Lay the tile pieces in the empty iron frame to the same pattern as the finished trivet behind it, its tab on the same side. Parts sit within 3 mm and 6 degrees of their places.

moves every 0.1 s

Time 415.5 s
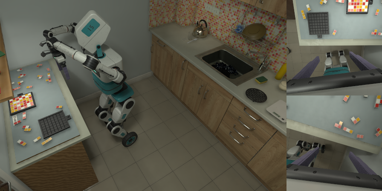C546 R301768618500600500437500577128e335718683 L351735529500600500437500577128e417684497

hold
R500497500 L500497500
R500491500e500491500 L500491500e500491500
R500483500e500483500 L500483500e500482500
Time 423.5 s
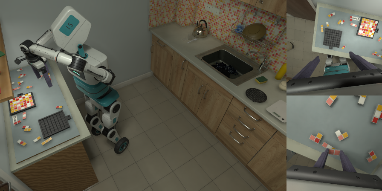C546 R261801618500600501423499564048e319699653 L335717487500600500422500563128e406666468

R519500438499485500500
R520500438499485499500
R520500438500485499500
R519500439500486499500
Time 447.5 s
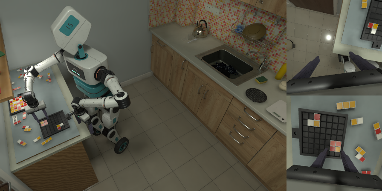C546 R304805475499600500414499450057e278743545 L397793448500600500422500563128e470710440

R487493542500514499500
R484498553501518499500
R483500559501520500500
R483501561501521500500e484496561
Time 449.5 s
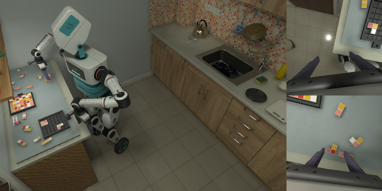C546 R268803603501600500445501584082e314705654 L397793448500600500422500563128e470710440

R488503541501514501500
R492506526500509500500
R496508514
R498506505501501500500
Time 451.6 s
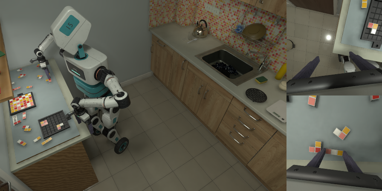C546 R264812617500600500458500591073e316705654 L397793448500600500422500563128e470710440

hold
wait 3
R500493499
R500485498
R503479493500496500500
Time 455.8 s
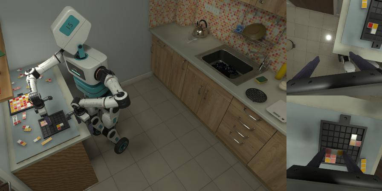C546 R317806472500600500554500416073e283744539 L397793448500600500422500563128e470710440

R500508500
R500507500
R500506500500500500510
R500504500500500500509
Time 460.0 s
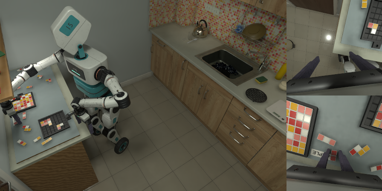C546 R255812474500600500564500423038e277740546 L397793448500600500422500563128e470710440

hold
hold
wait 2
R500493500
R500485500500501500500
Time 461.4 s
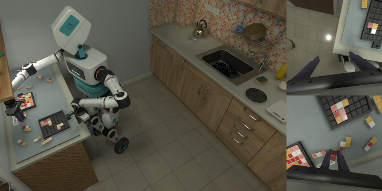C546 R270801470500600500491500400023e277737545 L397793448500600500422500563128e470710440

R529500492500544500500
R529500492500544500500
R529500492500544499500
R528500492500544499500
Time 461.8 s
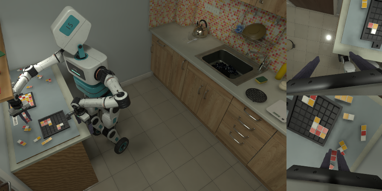C546 R283801466500600500432500427023e280740541 L397793448500600500422500563128e470710440

R528500492501545500500e509503490
R529500493501545500500e509502489
R529500493500544500500
R528500492500544500500
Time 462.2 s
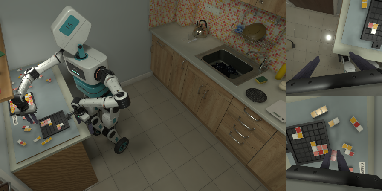C546 R295801463500600500401500485023e284742537 L397793448500600500422500563128e470710440

R528500492500544500500
R529501492500544500500
R529500492500544500500
R528500493500543500500e513504489
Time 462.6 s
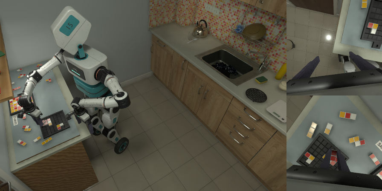C546 R308801459500600500413500549023e290745531 L397793448500600500422500563128e470710440

R524502494500538500500
R519504495500531500500
R512506497500520500500
R506507498499510500500
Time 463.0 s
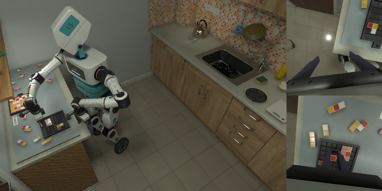C546 R316803457500600501443499582023e295747528 L397793448500600500422500563128e470710440

R502507499
R500504500
R500502500
hold
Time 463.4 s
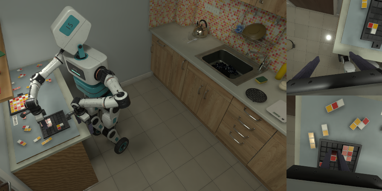C546 R317805457500600500446500584023e295749528 L397793448500600500422500563128e470710440

hold
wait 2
R501503501
R501506501
R501508501
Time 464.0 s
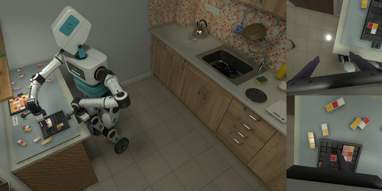C546 R317806457500600500446500584023e295750528 L397793448500600500422500563128e470710440

R500509500
R500508500
R500506500500500500510
R500503500500500500509
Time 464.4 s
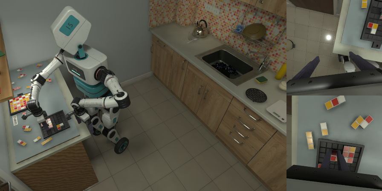C546 R317809457500600500446500584023e295751529 L397793448500600500422500563128e470710440

hold
hold
hold
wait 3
R500496500
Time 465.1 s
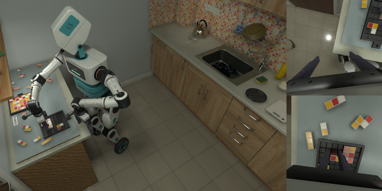C546 R317810457500600500446500584032e295751529 L397793448500600500422500563128e470710440

R499491501500501500500
R496486507500503500500
R492485515500506500531
R485489530500512500500e476501524
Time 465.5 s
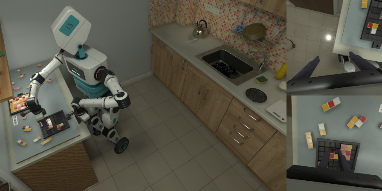C546 R316805461500600500450500587032e292750531 L397793448500600500422500563128e470710440

R479494544500518500500e466499537
R474498553501522500500e462496547
R472500558501524499500e464494553
R471501560501524499500e469496558
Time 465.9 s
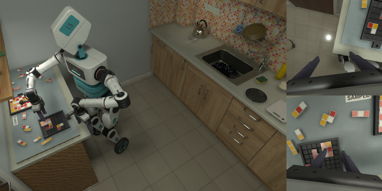C546 R305803482499600499479501598063e277749551 L397793448500600500422500563128e470710440

R471501561501524499500
R471500560501524499500
R471500560501525500500
R471501560501525500500
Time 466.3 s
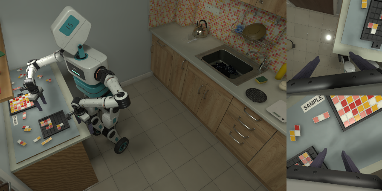C546 R293803508500600499515501599063e269748579 L397793448500600500422500563128e470710440

R471500560501524500500
R471500560501524500500
R471500559501524499500
R471500559501524499500
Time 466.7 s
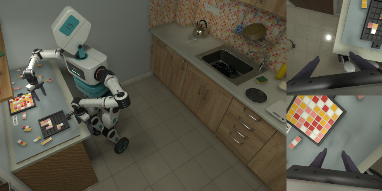C546 R280803534500600499550501587063e271740609 L397793448500600500422500563128e470710440

R471500559501524500500
R472500559501524500500
R471499559501524500500
R470499560501524500500
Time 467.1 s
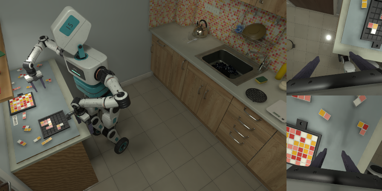C546 R268803560500600500578500563063e282722633 L397793448500600500422500563128e470710440

R471500560500524500500
R471500559500524500500
R471500559501524501500e527477518
R471500559501524501500e523484514
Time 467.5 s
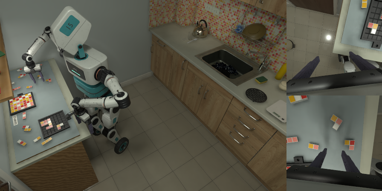C546 R255803586500600500595500531063e296707643 L397793448500600500422500563128e470710440

R472500558500524500500e518488510
R475501552500521500500e511494506
R479503542501517500500
R486506528501511500500
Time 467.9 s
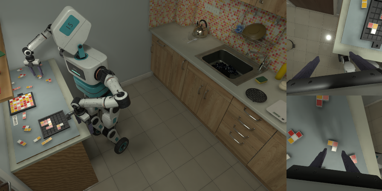C546 R245803609500600500600500499063e301704646 L397793448500600500422500563128e470710440

R493508515501506501500
R497507506
R499504501
R500502500500500500500
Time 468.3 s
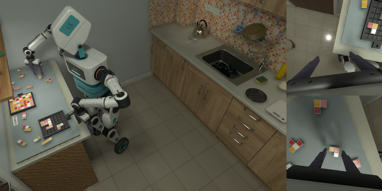C546 R243806613500600500600500494063e301704646 L397793448500600500422500563128e470710440

hold
hold
hold
R500506499
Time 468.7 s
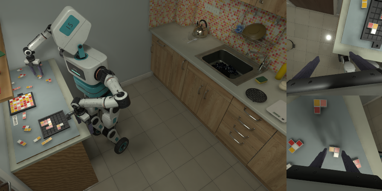C546 R243806613500600500600500494063e301704646 L397793448500600500422500563128e470710440

R500511499500499500500
R500513500
R500511500
R500506500
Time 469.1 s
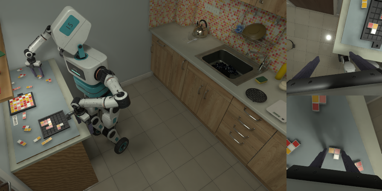C546 R243812613500600500600500495063e299706645 L397793448500600500422500563128e470710440

hold
hold
R500500500500500500476
hold
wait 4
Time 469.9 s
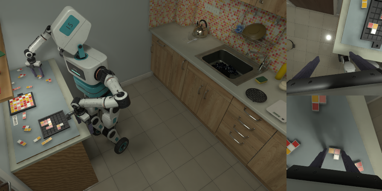C546 R243812613500600500600500495063e299706645 L397793448500600500422500563128e470710440

hold
hold
hold
hold
R500493500
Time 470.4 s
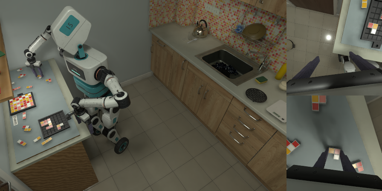C546 R243811613500600500600500495048e299706645 L397793448500600500422500563128e470710440

R501485499
R504478493500496500500
R508477485500490500500
R515483472500481500500
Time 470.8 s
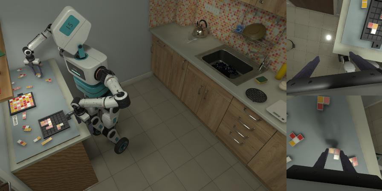C546 R245802608499600500600501505048e302703646 L397793448500600500422500563128e470710440

R522491458500472499500
R526496449500466499500
R529499444500463499500
R530500443500462500500
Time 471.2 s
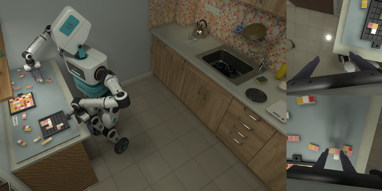C546 R257801586500600501584500555048e297706644 L397793448500600500422500563128e470710440

R530501443499462500500
R531501443499462499500
R530500442500462499500
R530500442500462499500
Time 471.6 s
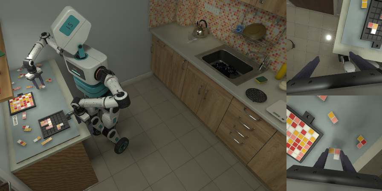C546 R270801560500600501540499592048e284718635 L397793448500600500422500563128e470710440

R530501442500463500500
R530500442499463500500e472545447
R530500442499462499500
R530500442500462500500
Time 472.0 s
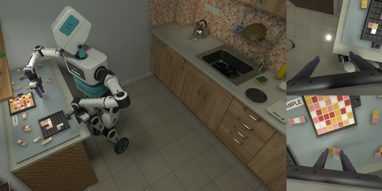C546 R283801535500600501483499599048e272738612 L397793448500600500422500563128e470710440

R531501443500462500500
R531500442499462500500
R531500442499462499500
R531500443499462499500e505503434
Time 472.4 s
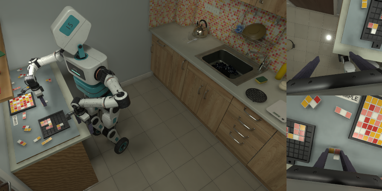C546 R296801510500600501432500573048e269749581 L397793448500600500422500563128e470710440

R531500443499462500500e507490436
R531500442499462500500
R531500442499461500500
R530500443499461499500
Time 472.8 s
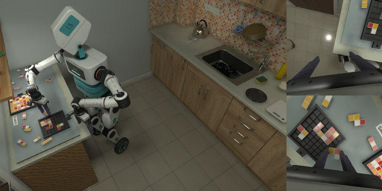C546 R309801485500600501403499523048e275747553 L397793448500600500422500563128e470710440

R530500442499462499500
R531500442498462500500
R530501443498463500500
R526502450499467500500
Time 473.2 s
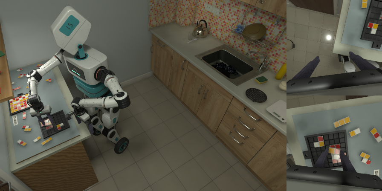C546 R322801460500600501405500467048e290743530 L397793448500600500422500563128e470710440

R521504459499473499500
R514506472498482499500
R507508485498491500500
R502507495
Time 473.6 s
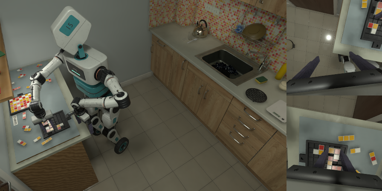C546 R327804450499600500416500446048e302741520 L397793448500600500422500563128e470710440

R500505499
R499503500500500499500
hold
hold
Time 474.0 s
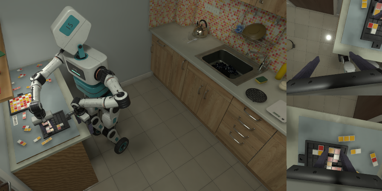C546 R327805450500600500416500446048e302741520 L397793448500600500422500563128e470710440

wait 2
R500503500
R500506500
R500508500
R500508500
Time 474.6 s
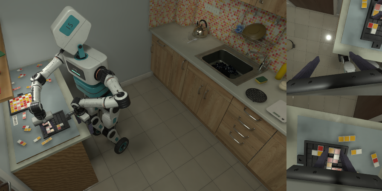C546 R327807450500600500416500446048e302742521 L397793448500600500422500563128e470710440

R500507500
R500506500500499500510e500500500
R500503500500499500509e500498499
hold
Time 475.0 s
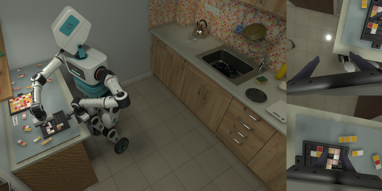C546 R327810450500600500416500445054e302743521 L397793448500600500422500563128e470710440

hold
hold
hold
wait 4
R500496500
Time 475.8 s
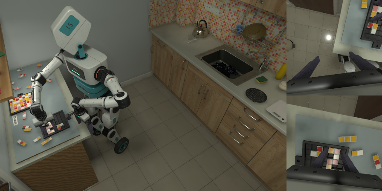C546 R327809450500600500416500445057e302743521 L397793448500600500422500563128e470710440

R499491501500501500500
R496487507500504500500
R492486517500508500506
R484489532500516500500
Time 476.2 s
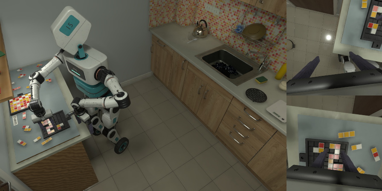C546 R324804455500600500411500453057e298742523 L397793448500600500422500563128e470710440

R478494545500523500500
R473499554501527500500e459508545
R471501559501529500500
R471500561501530499500
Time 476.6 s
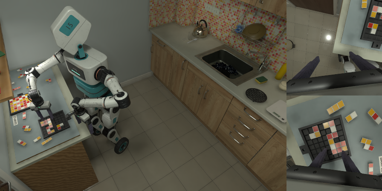C546 R314803475499600499401499487063e281745542 L397793448500600500422500563128e470710440

R471500562501530499500
R471501561502530500500
R471501561502531500500
R470501561501531499500
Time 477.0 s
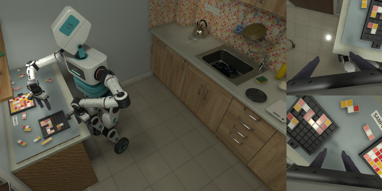C546 R300803505500600499407500538063e270747569 L397793448500600500422500563128e470710440

R470500561501530499500e490489570
R470500561501530500500e496482571
R471500560501530500500
R471500560501530500500
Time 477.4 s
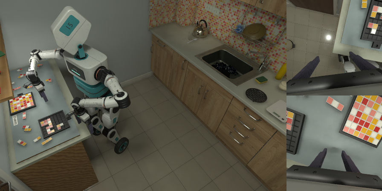C546 R287803531500600499434500575063e269741601 L397793448500600500422500563128e470710440

R470500560501530500500
R470500560501530500500
R470500560501530500500
R470500560500529500500
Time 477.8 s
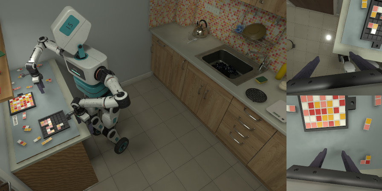C546 R275803558500600500474500596063e279726629 L397793448500600500422500563128e470710440

R470500561500529500500
R471500561501530500500e537468533
R470500560501530500500e534477526
R470499560501530500500
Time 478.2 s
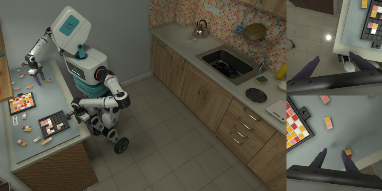C546 R262803584500600500519500598063e296711644 L397793448500600500422500563128e470710440

R470499560501530500500
R471500560501530500500
R471500560500530501500
R471500560500529501500
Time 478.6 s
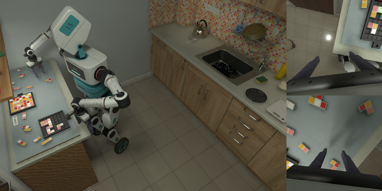C546 R249803611500600499561500580063e305705649 L397793448500600500422500563128e470710440

R470500560501529500500
R470500559501530500500e499505501
R471500559501530500500e495510500
R471500560501529501500e490510497
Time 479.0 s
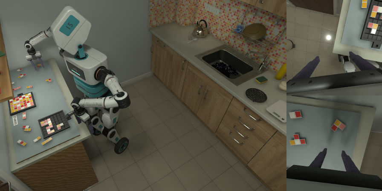C546 R237803637501600500589499545063e305706650 L397793448500600500422500563128e470710440

R471500559501529501500
R473502553501526501500
R478504544501522500500
R485506529501515500500
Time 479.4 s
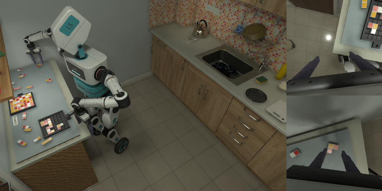C546 R227804659501600500600499510063e298713646 L397793448500600500422500563128e470710440

R492508515501508501500
R496507506
R498504502
hold
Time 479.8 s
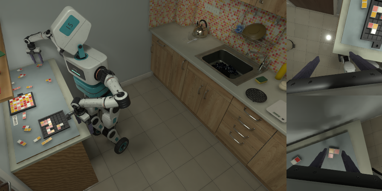C546 R225806661500600500600500505063e295715644 L397793448500600500422500563128e470710440

R500501499
hold
hold
hold
R500506500
